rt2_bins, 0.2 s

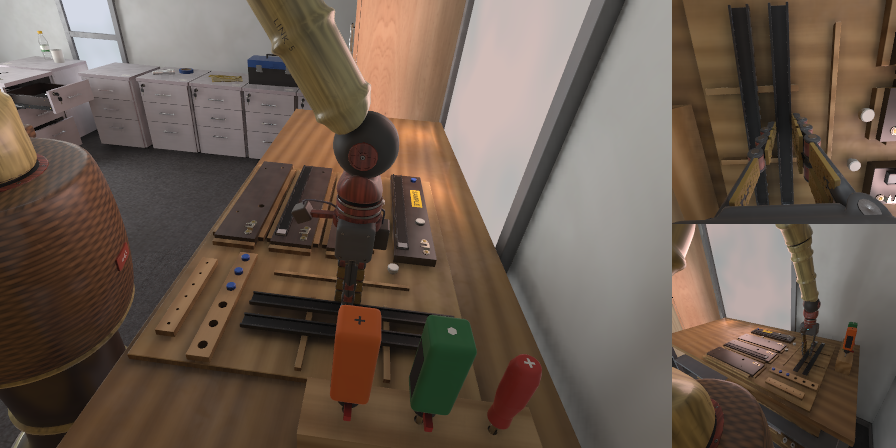R 615 -199 44, 0 0 -100, 28 96 0, 25. Base. Camera 494 -615 487, 18 81 -55, 98 -17 6

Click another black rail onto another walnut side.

0 128 128 140 128 128 128 228 128 128 128
